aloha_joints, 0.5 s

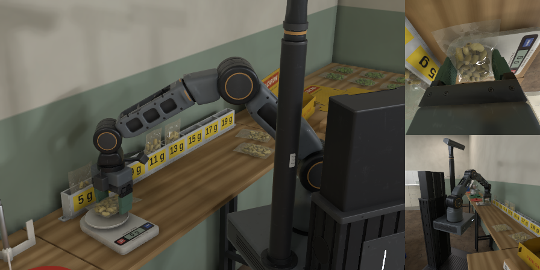R joints -72 36 83 0 61 129, 223 497 59, -1 0 -100, -84 -54 1, 70. Torso joints 386. Base. Camera -973 732 758, 85 -34 -39, -37 -93 0
[-1.252, 0.631, 1.457, 0.006, 1.059, 2.247, 0.75, 0.386, 0.000, 0.000, 0.000]

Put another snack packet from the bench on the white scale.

[-1.254, 0.638, 1.474, 0.000, 1.029, 2.251, 0.98, 0.386, 0.000, 0.000, 0.000]
